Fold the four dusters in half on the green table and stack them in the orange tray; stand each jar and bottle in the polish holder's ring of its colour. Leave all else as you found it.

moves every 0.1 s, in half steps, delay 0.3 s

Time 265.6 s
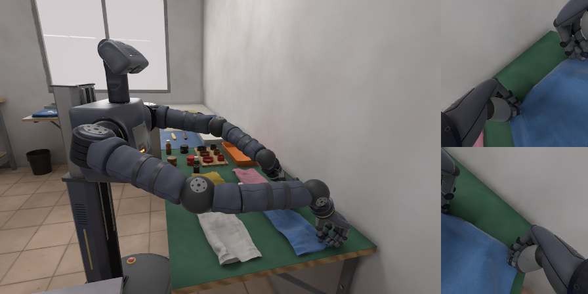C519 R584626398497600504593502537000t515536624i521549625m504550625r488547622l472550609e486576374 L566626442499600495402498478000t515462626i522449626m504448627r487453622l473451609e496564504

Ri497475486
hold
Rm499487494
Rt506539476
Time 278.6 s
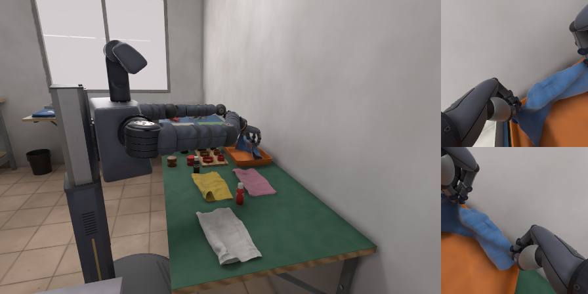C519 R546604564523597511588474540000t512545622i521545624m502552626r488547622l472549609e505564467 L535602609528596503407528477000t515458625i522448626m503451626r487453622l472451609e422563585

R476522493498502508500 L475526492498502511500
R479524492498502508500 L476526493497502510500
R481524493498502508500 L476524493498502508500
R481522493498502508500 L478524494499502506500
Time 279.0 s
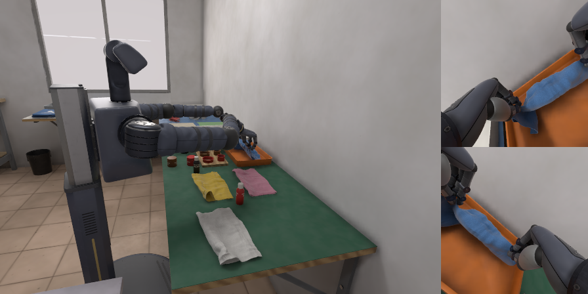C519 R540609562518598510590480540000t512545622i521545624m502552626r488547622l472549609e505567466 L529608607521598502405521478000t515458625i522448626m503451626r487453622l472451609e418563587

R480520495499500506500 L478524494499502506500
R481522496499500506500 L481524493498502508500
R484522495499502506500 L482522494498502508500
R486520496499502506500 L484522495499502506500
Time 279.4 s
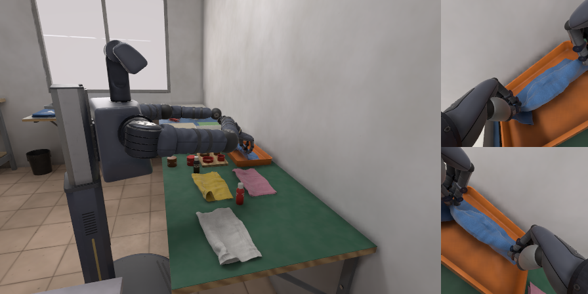C519 R535615561512599508591486539000t512545622i521545624m502552626r488547622l472549609e505570465 L523614606515599500403515480000t515458624i522448626m503451626r487453622l472451609e414565588

R489520496497500505500 L486522496499500506500
R489520496497500505500 L488520497499500506500
R490520497499500506500 L489520496499500506500
R492518498499500506500 L490520497499500506500
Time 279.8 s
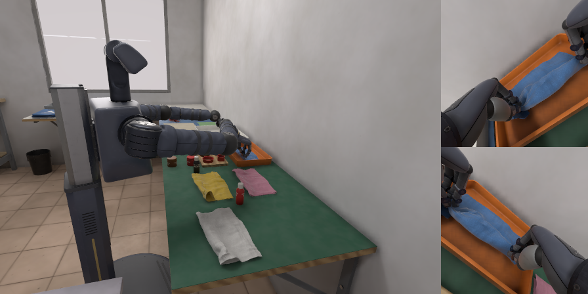C519 R532620560508600506592491539000t512545622i521545624m502552626r488547622l472549609e504572465 L520619605510599499403510480000t515458624i522448626m503451626r487453622l472451609e413566589

R494514499500500504500 L492518498497500505500
R496508500 L497510498498500503500
R498502499499500502500
hold
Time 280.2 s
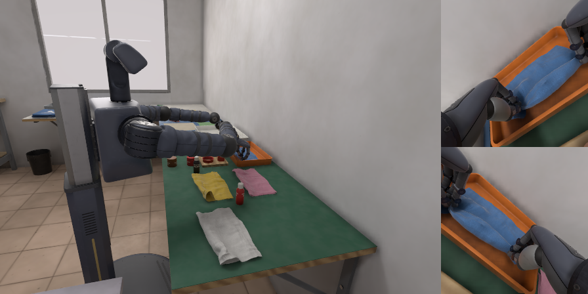C519 R530623559504600506592494538000t512545622i521545624m502552626r488547622l472549609e504574465 L518623604506600497402506480000t515458624i522448626m503451626r487453622l472451609e413568589

hold
hold
R500502500499500502500t508535479i497479488 L500502500499500502500t507456472
R502502501500500504500t506526486i498486492m503488494r500502500l500502500 L500502500500500504500t505465481i496522489m502509494r500499500l500499500
R502502501500500504500t504507497i500503500m502499497r499508500l500506500 L502502501500500504500t502488494i498503498m501498498r500492500l500494500
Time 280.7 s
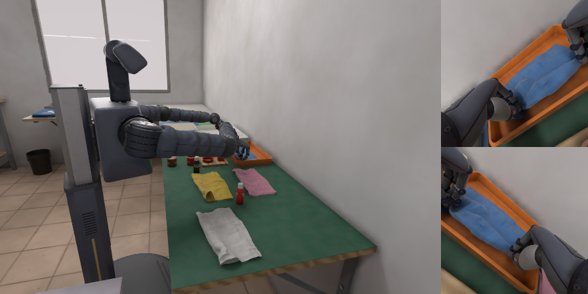C519 R530623559503600505592495539000t512545622i521545624m502552626r488547622l472549609e504574465 L518623604506600497402505480000t515458624i522448626m503451626r487453622l472451609e413568588

R503502499498500503500t503495502i501511503m502502499r500508500l500506500 L502502501500500504500t500500499i498500499m502497500r500494500
R503502499499500502500t503486503i500509500m501508499r500509500l500511500 L502502501t500510500i499488500m502489499r501493499l500487501
Rt502483503i500510500m502508499r500509500 Lt500512500i499492498m502489499r500491500l500491500
Ri499509499l500507500 Lt500512500i500491498
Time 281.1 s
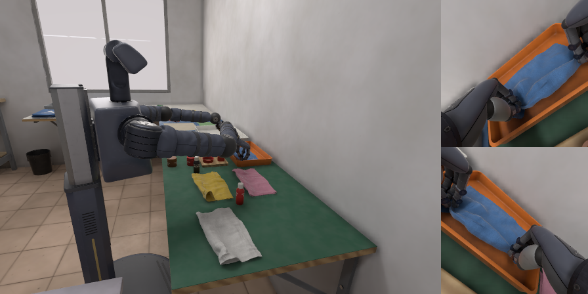C519 R530624559500600504592498539000t513546621i522551625m503555626r487552622l472554609e503574466 L518624604503600496402502480000t515458624i521445626m503447625r487448622l472447609e415568588

Rt500496500i500506500m501502500 L501500498t500504500m500497500l500497499
Rt500501500 Lt500500501m499501501
Rm500498500 Lt500498501l500499500
Ri500500501 Li500500501
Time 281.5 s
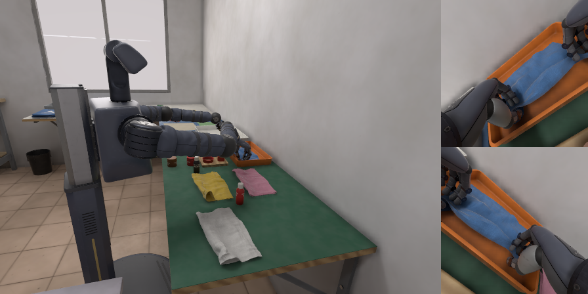C519 R530624559500600504592498539016t515531624i521561625m504562625r487561622l472563609e503574466 L518624604502600496402502480018t515469624i521437624m505437624r488439622l472437609e415568587

Rm500498500 Lt500499500i500501501m500501500
hold
Rt500498500i499503500m500501500r500502500l500503500 Lt500502500i500499501m500498500r500498500l500498500
Rm500502500
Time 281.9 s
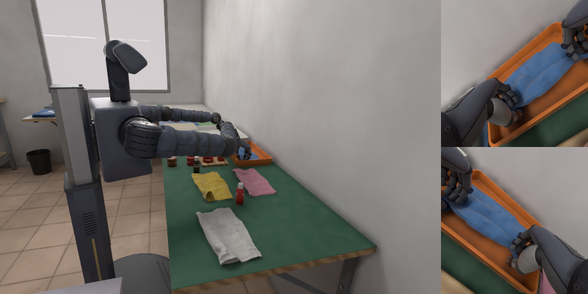C519 R530624559500600504592498539013t515532624i521561626m504561625r487561622l472563609e503574466 L518624604503600496402502480015t515468625i521437625m504439625r487439622l472437609e415568587

R500498500i500504500 L502498501r500498500
Rm500502500
Rt500498500i500505500m499503499r500503500l501502500 Lt500502500i500497500m500497500r500497500l500497500
R502498501m499503499
Rt500496500i500506500m500504499r500504500l500503500 L500498500t500503500i500496500m500497500r500497500l500497500
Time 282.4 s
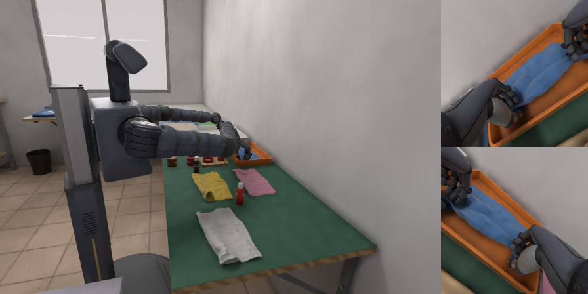C519 R531624559500600504592498539018t515531625i521563625m504563626r487563622l472566609e503574466 L518624604503600496402502480018t515470625i521436625m504437625r487437622l472435609e415567587

R500496500m500503500 L500496500t500503500i500496500m500498500r500498500l500498500
R500492500t500496500i500505500m501503500r500503500l500504500e503490499 L503492499t500504500i500496500m500497500r500497500l500497500
R501486498e504486500 L503486499i500498500r500497500l500497500
R503480499t500497500i500501500r500503500l500503500 L500480500t501503500i500499500m500497500r500497500l500497500
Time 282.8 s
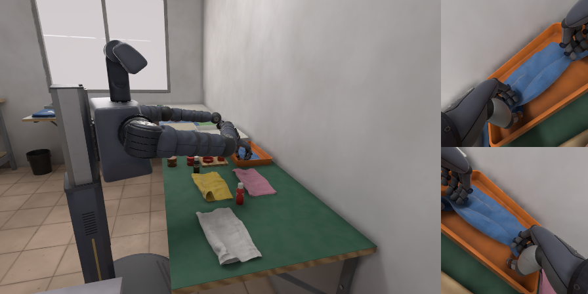C519 R531623559500600504592498539025t515528624i521568625m503567625r487567622l473568609e503574466 L518623605502600496402502480024t515472625i521433625m504434625r487434622l472432609e415567587

R500474500501500498500 L498476499499500497500
R500472500i500498500 L500472500e497482505
R500470500501500498500 L500468500501500498500
R501468498501500498500 L498466499501500498500
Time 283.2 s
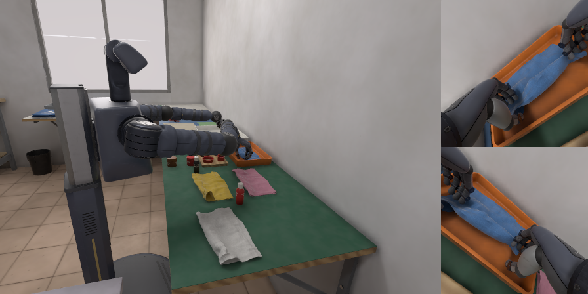C519 R531620559500600504592498539031t515525624i521572625m504570625r487570622l472572609e504571466 L519620604503600496402502480030t515476625i521430625m504431625r487430622l472428609e415566588

R500462496500500496500 L499462497502500497500
R499458495500500496500 L500458496500500496500
R499456495 L500458493
R500458493501500498500t500501500m500501500r500497500l500498500 L498458492501500498500t500499500i500501500m500501500r500501500
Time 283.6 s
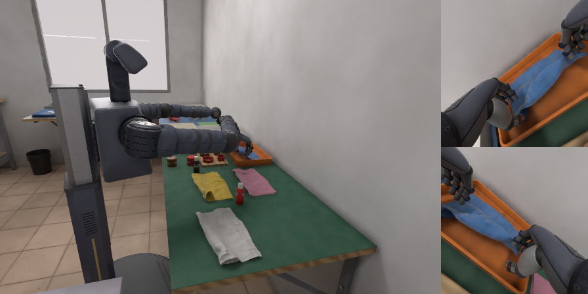C519 R531613559502600505592496539031t515524624i521570625m504570625r487571622l472572609e505568465 L518613604505600497402504480032t515476625i521430625m504430625r487430622l472428609e414562589

R500464488i500499500m500499500r500499500l500499500 L499462490
R499468486501500498500i500501500m500501500r500498500l500498500e512480488 L500468488501500498500t500497500l500501500
R498470483t501506499i500498500m500499500r500496500l500496500 L498472480t500499500i500501500m500501500r500501500
R497474477t500502500i500498500m500498500r500499500l500499500 L495476476t500498500r500502500l500502500
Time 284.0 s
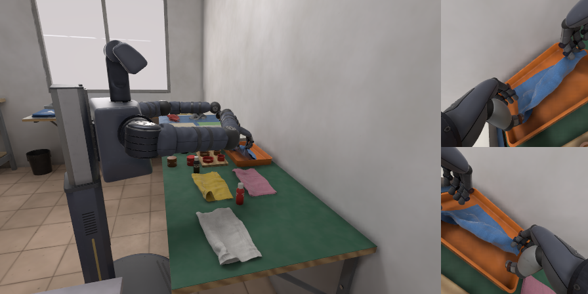C519 R531604558504600506592494539031t515524624i521570625m504570625r487569622l472572609e507565464 L518604603507600497402506480031t515476625i521430625m504430625r487430622l472428609e412558590

R496478472t501508499i500496500m500498500r500497500l500497500 L496478472i500502500m500502500
R495482469t500499500i500499500m500498500r500501500l500501500 L495482469m500501500r500501500
R498490480 L496490479i500501500
hold
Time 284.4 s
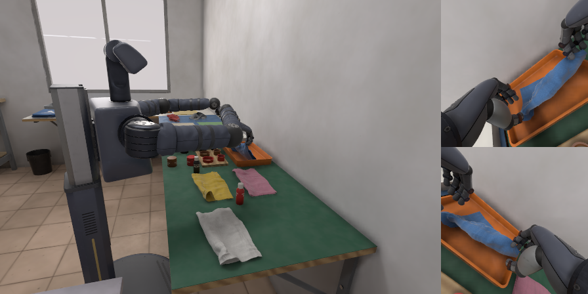C519 R531598553505600506592493538026t515528624i521568625m504569625r487567622l472569609e510562459 L518598599508600498402507480028t515474625i521432625m504432625r487432622l472429609e411556590

R500500500
hold
hold
L501498498
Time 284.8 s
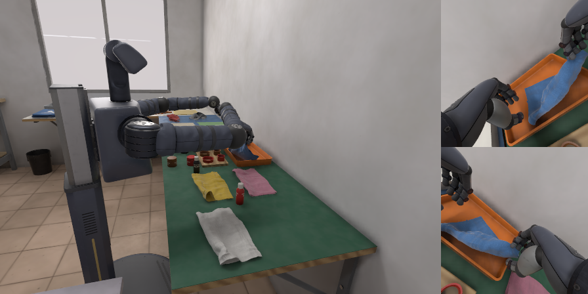C519 R530596550505600506592493538026t515527624i521567625m504568625r487567622l472569609e512562457 L517596595508600498402507480026t516474625i521433625m504433625r487432622l472430609e410555591

hold
hold
L500502500t499498500i500501500m500501500r500501500l500501500
L503510495498500508500t500496499l500502500
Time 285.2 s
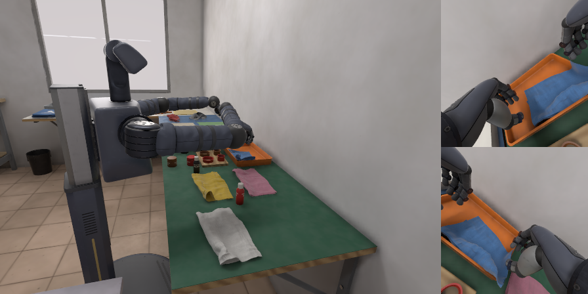C519 R530596550505600506592493538026t515527624i521567625m504568625r487567622l472570609e512561457 L517596595508600498402507480026t516474625i521433625m504433625r487432622l472430609e410555591

L506522490495500516500t500490497i500505499m500503499r500504500l501504500
L510530487495500520500t500496499i500502500m500501500r500503500
L510536487497500521500t501488497i500506499m500503499r500504500l500504500
L509538489497500521500t500503502i500501501m500502501r500503500l500503500e545498478
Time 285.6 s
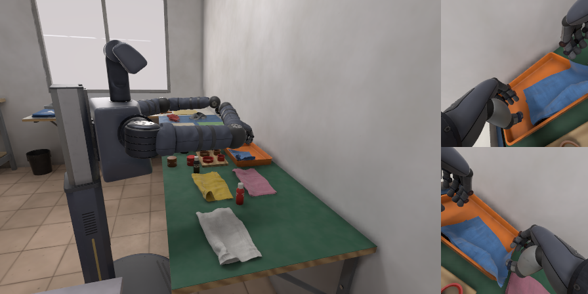C519 R530596550505600506592493538026t515527624i521567625m504568625r487567622l472570609e512561457 L518599594500600495402499480018t515467623i521436625m504434625r487435622l472433609e414555589

L509540489495500520500t500497499i500503499m500502499r500503500l500503500
L508540491495500516500t501486495i500509497m500506499
L504544493497500510500t500499500i500502500m500501500
L501548498500500504500t501488496i500507498m500504499
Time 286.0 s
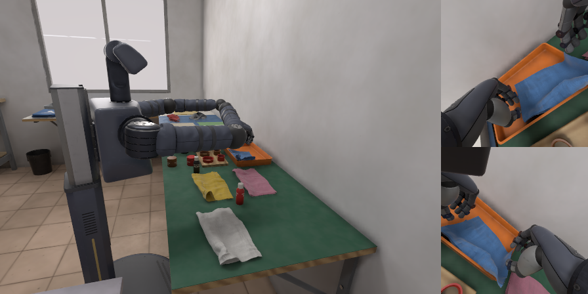C519 R530596550505600506592493538026t515527624i521567625m504568625r487567622l472570609e512562457 L519607592486599492403484480013t516465624i521438625m504436625r487438622l472436609e423556584

L500548500t499511504i500496502m500500501
L498544499t500498500i500501500m500502500
L498536499t499510503i500496502m500499501
L498526499
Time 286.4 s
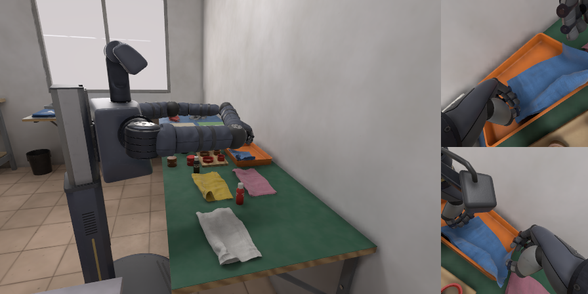C519 R530596550505600506592493538026t515527624i521567625m504568625r487567622l472570609e512562457 L520617591481598491404479480000t516456621i521444624m504440624r488439622l473437609e427561582

L500518500
L500512500
L500508500
L501504498
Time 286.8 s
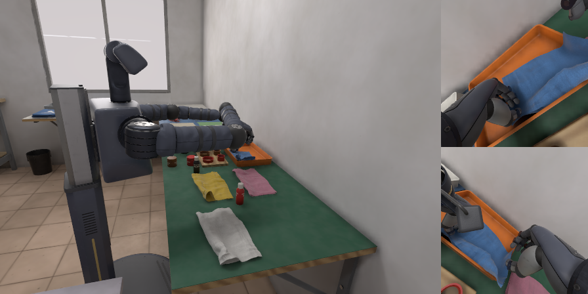C519 R530596550505600506592493538026t515527624i521567625m504568625r487567622l472570609e512562457 L520624591481598491404480480011t515465624i521440626m504439625r488439622l473437609e427564581

hold
L500500500
hold
hold
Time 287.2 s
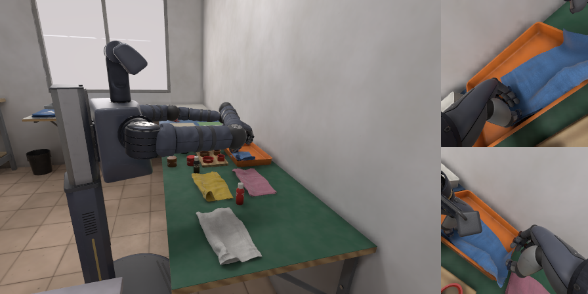C519 R530596550505600506592493538026t515527624i521567625m504568625r487567622l472570609e512562457 L520625591481598491404480480012t515466624i521440626m504439625r488439622l473437609e427565581

L500502500
hold
L500502500
L502502501
L503502502
L505502503i500499500
L509502505m500499501
L510502506
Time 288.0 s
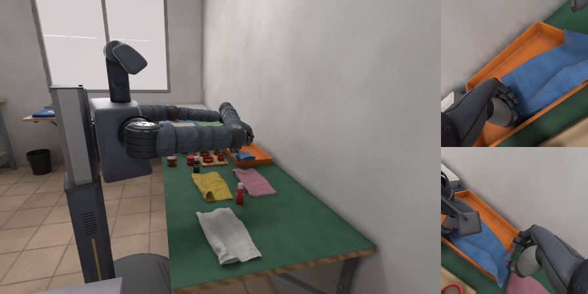C519 R530596550505600506592493538026t515527624i521567625m504568625r487567622l472570609e512562457 L520625591481598491404480480011t515466624i521441625m504440625r488439622l473437609e427565581

L509502508i500498500
L508502510
L506502510
L503502511m501498502
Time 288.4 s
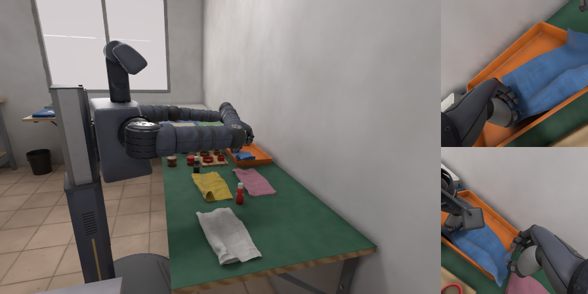C519 R530596550505600506592493538026t515527624i521567625m504568625r487567622l472570609e512562457 L522625592481598491404480480011t515466624i521441625m504441625r488439622l473437609e430565579

L502502513m501497502
L502502513
L502502513
L502502517m499496501
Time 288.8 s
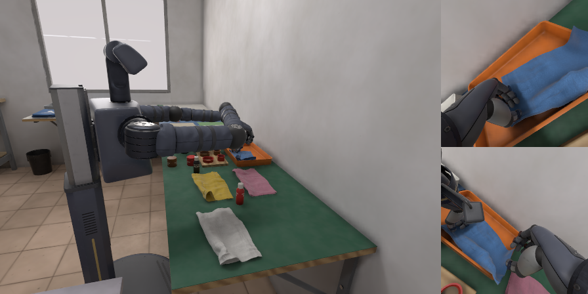C519 R530596550505600506592493538026t515527624i521567625m504568625r487567622l472570609e512562457 L523625595481598491404480480011t515466624i521439625m505441625r488439622l473437609e432565577

L500502516i500501500
L499502513
L498502515
L498502515
